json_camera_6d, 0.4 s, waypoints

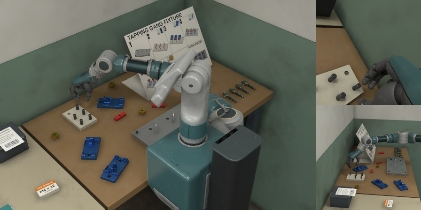R -316 -31 1775, -7 77 63, -97 -19 13, 23, tips 15 28 124, 23 66 125, 7 66 125, -10 41 66, -21 39 60. Base. Camera 1159, 0 -78 -62
{"arm": {"position": [-0.316, -0.031, 1.775], "rotation": [-0.220, 0.607, -0.763, -0.973, -0.193, 0.127], "gripper": 0.023, "thumb": [0.015, 0.028, 0.124], "index": [0.023, 0.066, 0.125], "middle": [0.007, 0.066, 0.125], "ring": [-0.010, 0.041, 0.066], "little": [-0.021, 0.039, 0.060]}, "base": [0.000, 0.000, 0.000]}

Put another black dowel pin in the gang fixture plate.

{"arm": {"position": [-0.338, -0.021, 1.783], "rotation": [-0.287, 0.602, -0.745, -0.955, -0.235, 0.178], "gripper": 0.024, "thumb": [0.015, 0.028, 0.124], "index": [0.023, 0.067, 0.125], "middle": [0.007, 0.066, 0.125], "ring": [-0.010, 0.041, 0.066], "little": [-0.021, 0.039, 0.059]}, "base": [0.000, 0.000, 0.000]}
